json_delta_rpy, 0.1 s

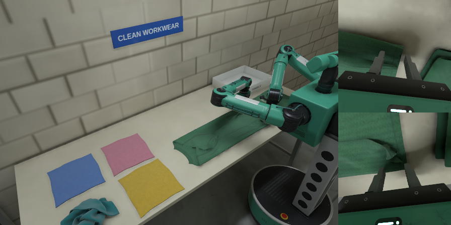R 290 68 44, -1 2 -100, 0 -100 -2, 44. L 528 62 43, -1 1 -100, 0 -100 -1, 44. Base. Camera -368 1295 1025, 69 -43 -58, -56 -83 -5

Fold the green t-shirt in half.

{"left": {"position": {"x": -0.2, "y": 0.2, "z": -0.3}, "rotation": {"roll": -0.1, "pitch": -0.2, "yaw": 0.1}}}
